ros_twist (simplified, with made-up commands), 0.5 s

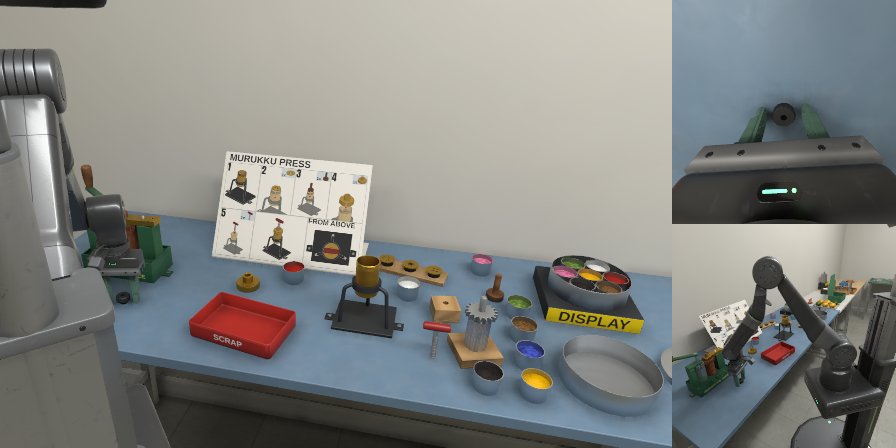R 508 -160 835, 0 0 -100, 48 88 0, 50. Base. Camera -604 -27 1533, 75 -50 -43, -54 -84 3

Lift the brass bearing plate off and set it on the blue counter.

twist: {linear: {x: 0.006, y: -0.005, z: 0.089}, angular: {x: 0.05, y: -0.01, z: -0.20}}
gripper: {position: 0.050}
cmd_vel: {linear: {x: 0.000, y: 0.000}, angular: {z: 0.000}}
